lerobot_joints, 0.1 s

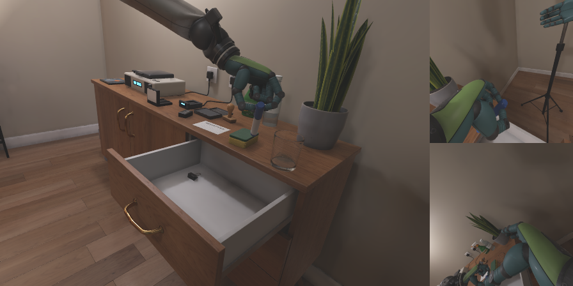R joints -3 22 0 136 48 -49 74, 464 -117 517, 30 95 -11, 95 -31 -7, 96, tips 15 -12 123, 21 106 124, 4 106 125, -13 107 122, -28 104 102. L joints 81 56 -107 91 142 -30 -38, 539 175 337, -20 -45 -87, -75 64 -15, 7, tips 18 -31 106, 19 -61 108, 6 -45 63, -10 -43 56, -22 -42 51. Camera 136 -126 475, 62 67 -40, 75 -65 9
{"right_j1.pos": -3.3, "right_j2.pos": 21.7, "right_j3.pos": -0.1, "right_j4.pos": 136.5, "right_j5.pos": 48.3, "right_j6.pos": -48.7, "right_j7.pos": 74.4, "right_grip.pos": 100, "right_thumb_x.pos": 14.9, "right_thumb_y.pos": -12.0, "right_thumb_z.pos": 123.1, "right_index_x.pos": 21.1, "right_index_y.pos": 105.6, "right_index_z.pos": 124.2, "right_middle_x.pos": 3.9, "right_middle_y.pos": 106.3, "right_middle_z.pos": 125.3, "right_ring_x.pos": -12.6, "right_ring_y.pos": 106.7, "right_ring_z.pos": 121.6, "right_little_x.pos": -28.2, "right_little_y.pos": 104.3, "right_little_z.pos": 102.2, "left_j1.pos": 80.8, "left_j2.pos": 55.9, "left_j3.pos": -107.0, "left_j4.pos": 91.0, "left_j5.pos": 141.6, "left_j6.pos": -29.6, "left_j7.pos": -38.0, "left_grip.pos": 7, "left_thumb_x.pos": 17.8, "left_thumb_y.pos": -31.3, "left_thumb_z.pos": 106.3, "left_index_x.pos": 18.6, "left_index_y.pos": -61.2, "left_index_z.pos": 108.4, "left_middle_x.pos": 6.1, "left_middle_y.pos": -45.3, "left_middle_z.pos": 62.7, "left_ring_x.pos": -10.2, "left_ring_y.pos": -43.4, "left_ring_z.pos": 55.7, "left_little_x.pos": -21.9, "left_little_y.pos": -41.8, "left_little_z.pos": 50.7}

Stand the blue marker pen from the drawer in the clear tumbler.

{"right_j1.pos": -3.3, "right_j2.pos": 21.7, "right_j3.pos": -0.1, "right_j4.pos": 136.5, "right_j5.pos": 48.3, "right_j6.pos": -48.7, "right_j7.pos": 74.4, "right_grip.pos": 100, "right_thumb_x.pos": 14.9, "right_thumb_y.pos": -12.0, "right_thumb_z.pos": 123.1, "right_index_x.pos": 21.1, "right_index_y.pos": 105.6, "right_index_z.pos": 124.3, "right_middle_x.pos": 3.9, "right_middle_y.pos": 106.3, "right_middle_z.pos": 125.3, "right_ring_x.pos": -12.6, "right_ring_y.pos": 106.7, "right_ring_z.pos": 121.6, "right_little_x.pos": -28.2, "right_little_y.pos": 104.3, "right_little_z.pos": 102.2, "left_j1.pos": 80.6, "left_j2.pos": 53.3, "left_j3.pos": -103.5, "left_j4.pos": 86.6, "left_j5.pos": 142.1, "left_j6.pos": -30.7, "left_j7.pos": -28.8, "left_grip.pos": 0, "left_thumb_x.pos": 17.5, "left_thumb_y.pos": -36.0, "left_thumb_z.pos": 103.4, "left_index_x.pos": 20.0, "left_index_y.pos": -51.8, "left_index_z.pos": 103.8, "left_middle_x.pos": 6.1, "left_middle_y.pos": -45.4, "left_middle_z.pos": 62.8, "left_ring_x.pos": -10.3, "left_ring_y.pos": -43.7, "left_ring_z.pos": 55.5, "left_little_x.pos": -21.3, "left_little_y.pos": -40.9, "left_little_z.pos": 51.3}
